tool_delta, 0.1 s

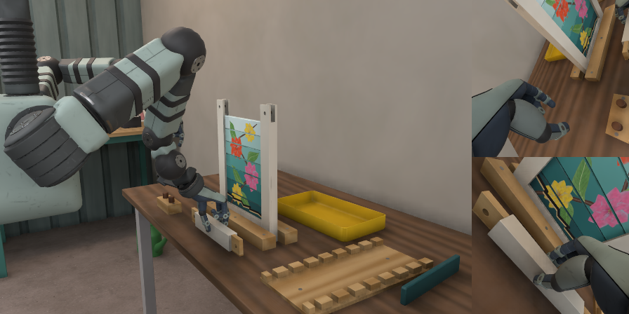R -65 381 963, 6 100 -1, 86 -5 50, 19, tips 13 25 106, 19 56 108, 3 56 109, -9 33 55. L -204 224 1266, -1 100 0, -100 -1 1, 18, tips 13 -18 104, 13 -61 105, 5 -36 62, -8 -34 55. Base. Camera 422, -1 21 98, 100 3 0

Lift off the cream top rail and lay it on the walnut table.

R501508509500501500485t500519494i499490498m501488496r500500500 L500499500500500500501t500500500i500501500m500500499r500500500 B500500500
